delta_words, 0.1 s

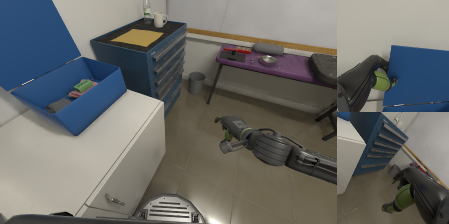R 217 456 292, -6 96 28, -12 -28 95, 54, tips 15 -1 125, 15 94 125, 7 43 74, -10 41 66, -21 39 60. L -688 154 446, 6 66 75, 96 16 -22, 0, tips 15 -42 123, 23 -57 125, 6 -57 124, -10 -41 58, -22 -41 52. Base. Head 3 49. Camera 518, 0 75 66, 100 0 0

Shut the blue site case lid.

R right 0 open 1i500499500r500500500l501500500 L right 5 near 2 tipleft 1 close 1t501494498i499504499m501503499r500500500l500500500 B500500500 E500500
